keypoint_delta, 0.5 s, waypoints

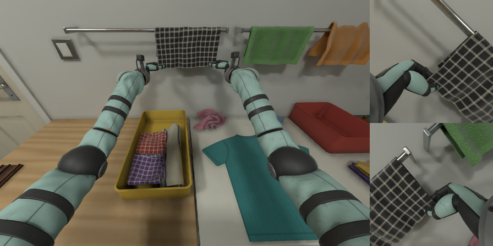R 119 150 634, -81 0 58, 58 0 81, 6, tips 13 32 104, 18 49 105, 4 51 105. L -102 160 639, 82 0 57, 57 0 -82, 3, tips 13 -33 103, 18 -48 104, 4 -50 105. Base. Head 0 24. Camera 498, 0 60 80, 100 0 0

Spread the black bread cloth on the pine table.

R500500500503499503497499494t503518493i499488496m500493498 L500500500497500504503500496t501489496i500507498m500505499 B500500500
